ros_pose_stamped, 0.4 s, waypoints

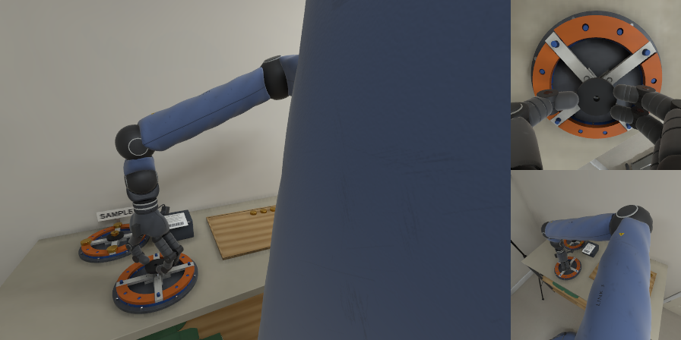R 699 175 53, 0 -1 -100, -78 -63 1, 43, tips 0 -34 159, 15 32 160, -15 31 160. Base. Camera 64 229 491, 82 -51 -26, -53 -85 -1
pose: {position: {x: 0.6986, y: 0.1750, z: 0.0526}, orientation: {x: 0.901, y: -0.433, z: 0.002, w: 0.004}}
gripper: {position: 0.0433}
thumb: {thumb_x: 0.0000, thumb_y: -0.0343, thumb_z: 0.1594}
index: {index_x: 0.0152, index_y: 0.0316, index_z: 0.1598}
middle: {middle_x: -0.0152, middle_y: 0.0313, middle_z: 0.1599}
base: {forward: 0.0000, left: 0.0000, turn_left: 0.000}

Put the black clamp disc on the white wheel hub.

pose: {position: {x: 0.6985, y: 0.1744, z: 0.0427}, orientation: {x: 0.901, y: -0.433, z: 0.002, w: 0.000}}
gripper: {position: 0.0285}
thumb: {thumb_x: 0.0000, thumb_y: -0.0267, thumb_z: 0.1564}
index: {index_x: 0.0152, index_y: 0.0249, index_z: 0.1575}
middle: {middle_x: -0.0152, middle_y: 0.0242, middle_z: 0.1574}
